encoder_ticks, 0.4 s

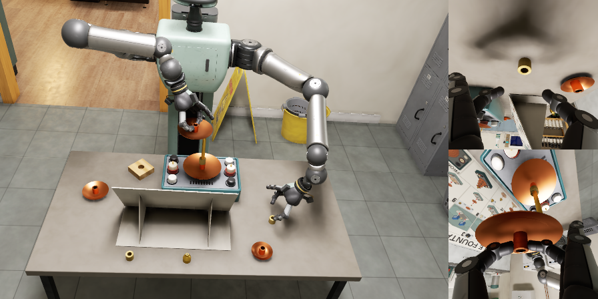R joints 123 32 -96 128 -58 8 46, 439 24 331, 26 43 -87, -86 52 0, 18, tips 0 -22 129, 23 84 143, 0 13 131, -23 78 145. L joints 93 48 -118 64 -55 41 -67, 606 344 73, 0 -51 -86, 100 0 0, 62, tips 0 41 139, 23 -98 133, 0 -39 141, -23 -102 129. Torso joints 687. Base. Camera 1627 -4 1245, -76 9 -65, 4 99 9
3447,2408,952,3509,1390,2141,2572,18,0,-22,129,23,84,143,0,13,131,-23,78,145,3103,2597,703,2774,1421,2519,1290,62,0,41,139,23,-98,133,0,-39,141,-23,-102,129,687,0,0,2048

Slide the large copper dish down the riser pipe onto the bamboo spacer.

3450,2332,976,3523,1397,2121,2654,3,0,-15,126,23,89,140,0,2,125,-23,78,145,3102,2596,703,2773,1421,2520,1289,63,0,41,139,23,-102,129,0,-39,140,-23,-103,129,687,0,0,2048
